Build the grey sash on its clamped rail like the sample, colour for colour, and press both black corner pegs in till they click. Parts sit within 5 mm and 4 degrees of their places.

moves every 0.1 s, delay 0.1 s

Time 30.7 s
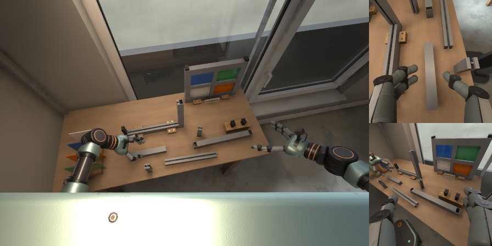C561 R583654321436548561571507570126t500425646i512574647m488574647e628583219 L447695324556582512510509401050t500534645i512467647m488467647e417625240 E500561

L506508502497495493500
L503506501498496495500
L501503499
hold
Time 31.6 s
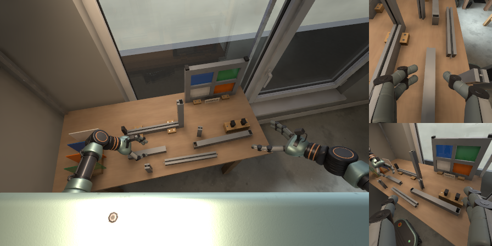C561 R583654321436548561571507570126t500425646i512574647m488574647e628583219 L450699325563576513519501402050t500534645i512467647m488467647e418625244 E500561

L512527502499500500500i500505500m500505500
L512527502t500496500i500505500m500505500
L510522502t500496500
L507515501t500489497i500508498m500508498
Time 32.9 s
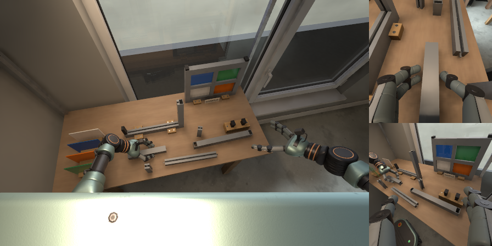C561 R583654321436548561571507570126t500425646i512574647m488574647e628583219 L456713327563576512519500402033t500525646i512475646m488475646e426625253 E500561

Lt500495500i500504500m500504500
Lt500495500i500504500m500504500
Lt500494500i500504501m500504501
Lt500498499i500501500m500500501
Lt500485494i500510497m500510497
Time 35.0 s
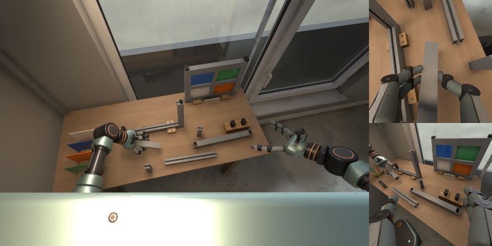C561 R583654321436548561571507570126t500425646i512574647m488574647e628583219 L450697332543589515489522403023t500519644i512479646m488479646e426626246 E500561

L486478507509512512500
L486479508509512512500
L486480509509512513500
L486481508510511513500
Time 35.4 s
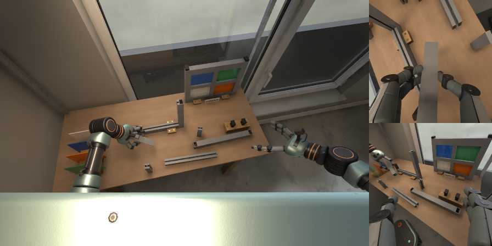C561 R583654321436548561571507570126t500425646i512574647m488574647e628583219 L444689336531593521468531410023t500519644i512479646m488479646e425626244 E500561

L487481508510511512500
L486481507510511512500
L486482507510511513500
L486483507510511513500
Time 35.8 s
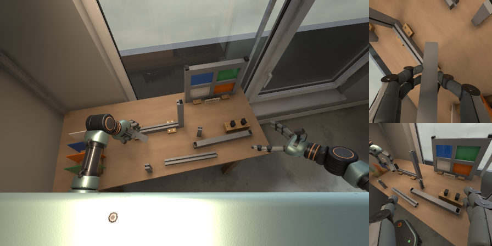C561 R583654321436548561571507570126t500425646i512574647m488574647e628583219 L438681339518594530448535422023t500519644i512479646m488479646e425626242 E500561

L487484507510510513500
L486485507510510513500
L487487507509510513500
L486488507510510513500
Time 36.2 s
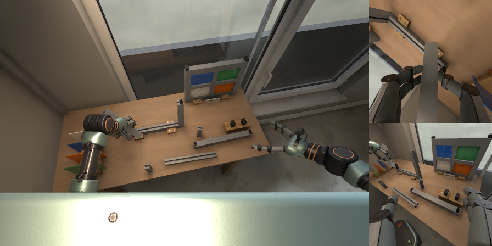C561 R583654321436548561571507570126t500425646i512574647m488574647e628583219 L432675343507591541432534436023t500519644i512479646m488479646e425626240 E500561

L487489507510510513500t500467483i500529487m500528488
L487491505510510514500
L487493505510511514500
L488494506510511513500
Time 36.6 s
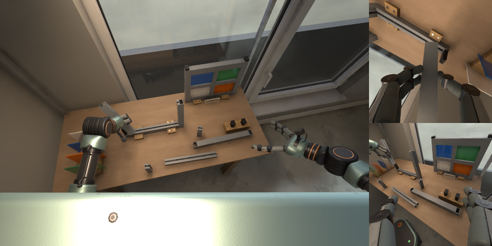C561 R583654321436548561571507570126t500425646i512574647m488574647e628583219 L427671346497584553417528451023t500519645i512479646m488479646e424626236 E500561

L488496505509510513500
L488497505509510513500
L489500504509510513500
L491502503509510513500
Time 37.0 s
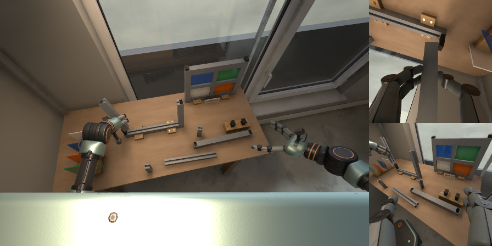C561 R583654321436548561571507570126t500425646i512574647m488574647e628583219 L422670350491575565407517468023t500519645i512479646m488479646e423626233 E500561

L493503502508509511500
L495504501507508509500
L497503500505506507500
L498503499504504505500
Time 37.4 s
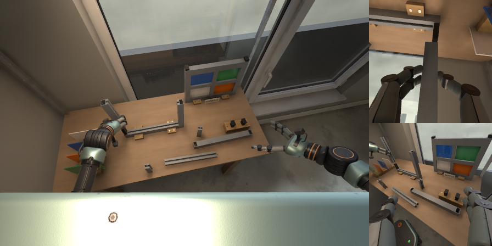C561 R583654321436548561571507570126t500425646i512574647m488574647e628583219 L420672351489566575402504482023t500519645i512479646m488479646e422625229 E500561

hold
hold
hold
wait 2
L500504499501501501500
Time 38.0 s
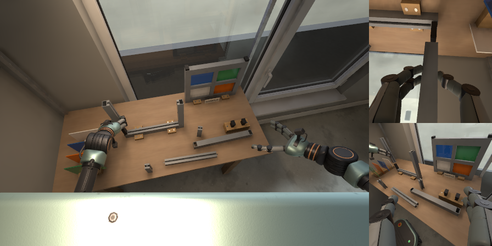C561 R583654321436548561571507570126t500425646i512574647m488574647e628583219 L420672351489564576401503483023t500519645i512479646m488479646e422625228 E500561

L501509499501501502500
L501511499
L500508499
L499507499
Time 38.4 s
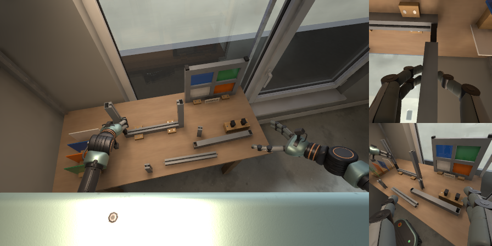C561 R583654321436548561571507570126t500425646i512574647m488574647e628583219 L420676351489563576401501484023t500519645i512479646m488479646e424625228 E500561

L499506499
hold
hold
L499499499
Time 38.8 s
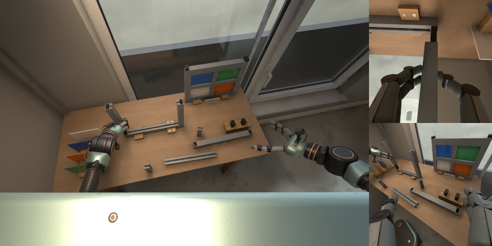C561 R583654321436548561571507570126t500425646i512574647m488574647e628583219 L420678351489564576401501484023t500519645i512479646m488479646e424626229 E500561

hold
hold
hold
L499500499
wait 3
L498509499
L498518499
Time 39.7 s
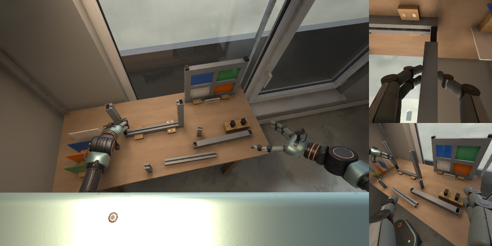C561 R583654321436548561571507570126t500425646i512574647m488574647e628583219 L420678351489564576401501484023t500519645i512479646m488479646e424626229 E500561

L499523499
L499520499
L499516499t500468483i500529486m500528487
L499512499
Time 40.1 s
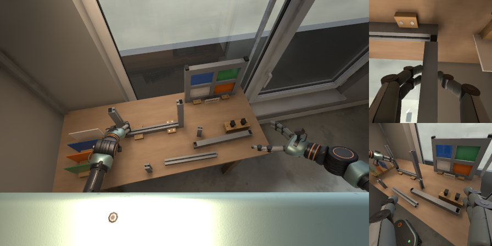C561 R583654321436548561571507570126t500425646i512574647m488574647e628583219 L420686351489563576401501484023t500519645i512479646m488479646e426626231 E500561

L498510499
L498508499
hold
L498502499
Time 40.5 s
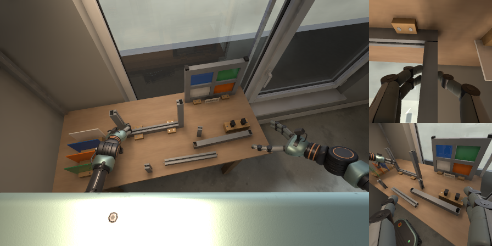C561 R583654321436548561571507570126t500425646i512574647m488574647e628583219 L420691351489563577401501484023t500519645i512479646m488479646e427626232 E500561

L498501499
hold
Lt500475489i500523491m500522491
Lt500491497i500508498m500508498
Lt500501500i500499500m500499500
Lt500502500i500498500m500498500
Lt500503500i500497500m500497500
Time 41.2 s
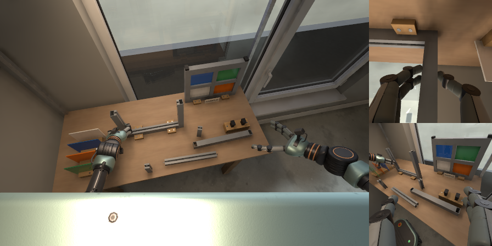C561 R583654321436548561571507570126t500425646i512574647m488574647e628583219 L420691351489563577401501484027t500521645i512477646m488477646e427626232 E500561

Lt500504500i500497500m500497500
Lt500509500i500493500m500492500
Lt500508500
Lt500506500i500497500m500496500
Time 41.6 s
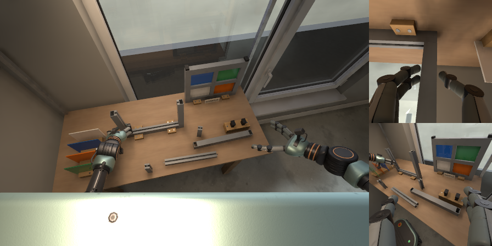C561 R583654321436548561571507570126t500425646i512574647m488574647e628583219 L420692351489563576401501484041t500528645i512470647m488470647e427626232 E500561

hold
hold
hold
L501489493
L502481487499500499500
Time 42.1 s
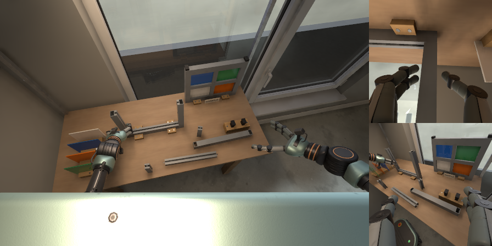C561 R583654321436548561571507570126t500425646i512574647m488574647e628583219 L420691351489563576401501484045t500531645i512469647m488469647e427626232 E500561

L502482482496498497500
L502488480492496494500t500497500i500504500m500504500
L501492480488493492500t500489500i500512500m500512500
L499493482487491491500i500512500m500512500
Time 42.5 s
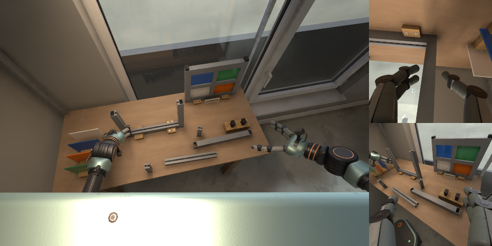C561 R583654321436548561571507570126t500425646i512574647m488574647e628583219 L421685344489570571402505480041t500530645i512471647m488471647e425625226 E500561

L495492484487489491500t500489500i500511500m500512500
L491491486487487491500t500492498i500506498m500506498
L487490488489486491500t500498500i500503500m500503500
L484490488490485491500t500494498i500506498m500505498
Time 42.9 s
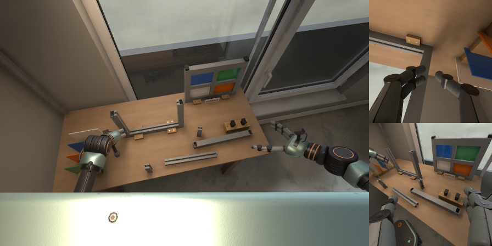C561 R583654321436548561571507570126t500425646i512574647m488574647e628583219 L418682337489583555408512463016t500517644i512483646m488483646e421625226 E500561

L481491489490485491500t500484494i500513496m500513496
L480492491491485491500t500498500i500501500m500502500
L478494491492485490500t500493497i500506498m500506498
L478496491492485490500t500509504i500493503m500493503
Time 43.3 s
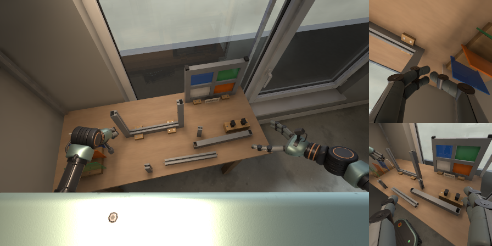C561 R583654321436548561571507570126t500425646i512574647m488574647e628583219 L411679333489591541420517442002t500509642i512490644m488490644e412622230 E500561

L478497492493485490500
L478497492493485489500
L479498492493485489500
L479499492493485488500
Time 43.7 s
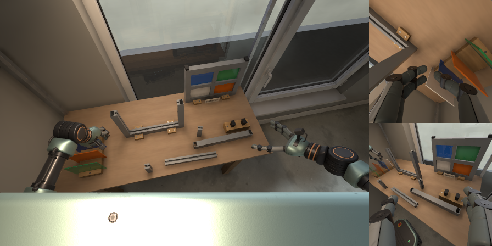C561 R583654321436548561571507570126t500425646i512574647m488574647e628583219 L403678330496596529437520425013t500515645i512485646m488485646e399617233 E500561

L480500493494485488500
L480500494494486488500
L481500494494486488500
L481500493494486488500
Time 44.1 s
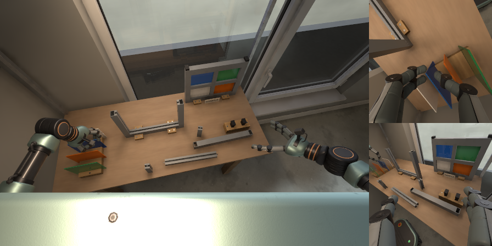C561 R583654321436548561571507570126t500425646i512574647m488574647e628583219 L395678327507598520458521412014t500516645i512485647m488484647e389610237 E500561

L482500493493486487500
L483500493493487487500
L484500493493487487500
L484501492493487487500
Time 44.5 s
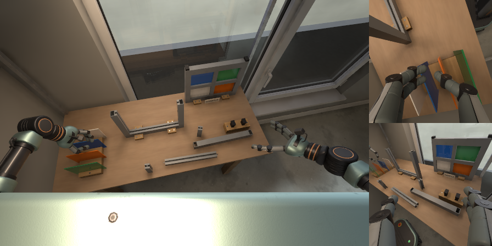C561 R583654321436548561571507570126t500425646i512574647m488574647e628583219 L387679325523596512482517403014t500516645i512485647m488484647e382603241 E500561

L484500493494487487500
L485499492494487487500
L484499491493487488500
L485499490494488488500
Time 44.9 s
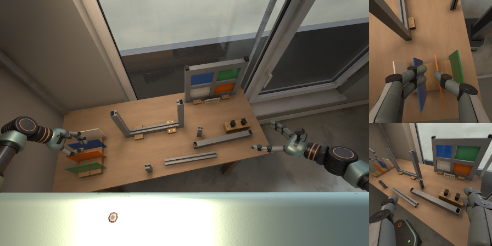C561 R584654321436548561571507570126t500425646i512574647m488574647e628583219 L382679322537592509501510400014t500516645i512485647m488484647e380601243 E500561

L486499489495489489500
L487498489496491490500
L489499489498493492500
L491500490499495494500
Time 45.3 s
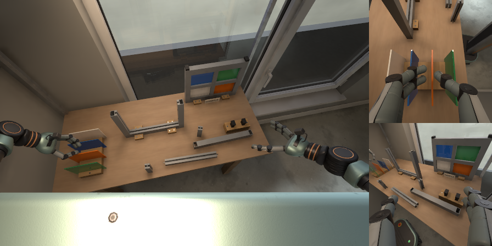C561 R584654321436548561571507570126t500425646i512574647m488574647e628583219 L376678319549587509516501401014t500516645i512485647m488484647e378599246 E500561

L495500493
hold
hold
hold
hold
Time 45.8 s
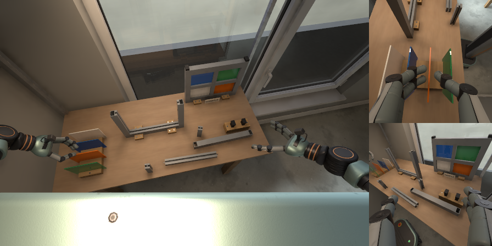C561 R584654321436548561571507570126t500425646i512574647m488574647e628583219 L375679317552585510519500402014t500516645i512485647m488484647e377598246 E500561

hold
hold
L501499498
hold
L501499499
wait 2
L503509501
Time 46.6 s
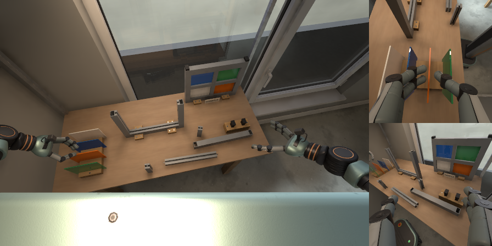C561 R584654321436548561571507570126t500425646i512574647m488574647e628583219 L375679317552585510519500402014t500516645i512485647m488484647e377598245 E500561

L507519502500499500500i500501500m500501500
L510526502t500497499i500503499m500503499
L509526502t500501500i500501500m500501500
L508522502t500500501
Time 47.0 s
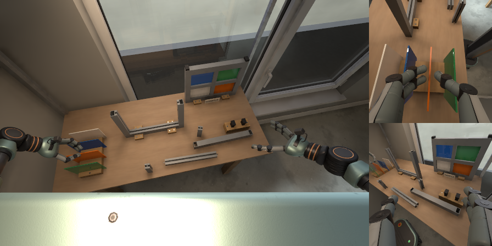C561 R584654321436548561571507570126t500425646i512574647m488574647e628583219 L377685317552585510520500402013t500516645i512485646m488485646e382602248 E500561

L506515501t500501501
L503507499
hold
hold
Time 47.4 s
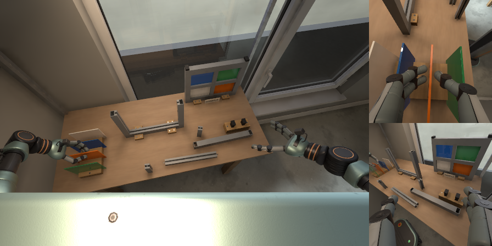C561 R583654321436548561571507570126t500425646i512574647m488574647e628583219 L380692318552585510520500402013t500516646i512486647m488485647e386606251 E500561

L500499499
hold
hold
Lt500495500i500505500m500505500
hold
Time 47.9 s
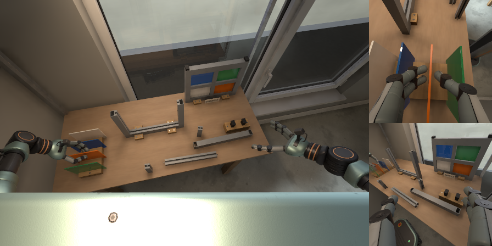C561 R583654321436548561571507570126t500425646i512574647m488574647e628583219 L380693318552585510520500402013t500516646i512486647m488486647e386606252 E500561

Lt500494500i500505500m500505500
Lt500494500i500505500m500505500
Lt500495500i500505500m500505500
Lt500499500i500501500m500501500
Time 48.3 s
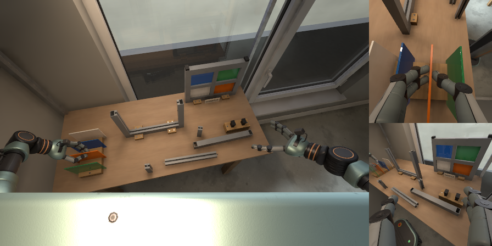C561 R583654321436548561571507570126t500425646i512574647m488574647e628583219 L380692318552585511520500402002t500510646i512491647m488491647e386606252 E500561

Lt500490494i500507496m500507496
Lt500480488i500514492m500514492
Lt500474484i500520489m500520489
Lt500476485i500519490
Lt500477486
hold
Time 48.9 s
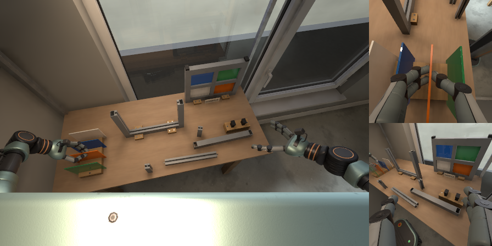C561 R584654321436548561571507570126t500425646i512574647m488574647e628583219 L380693318552585511520500402000t500507645i512492646m488492646e386606252 E500561

hold
L500489499
L502479500
L511474505500501498500
L523473510499501496500
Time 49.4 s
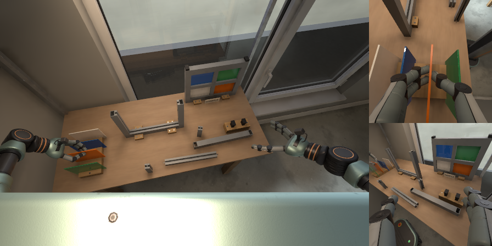C561 R584654321436548561571507570126t500425646i512574647m488574647e628583219 L380687318552585510520500402000t500507645i512492646m488492646e384604249 E500561

L534472514499503494500
L541469516499504493500
L544468516499505492500
L545466516500505492500
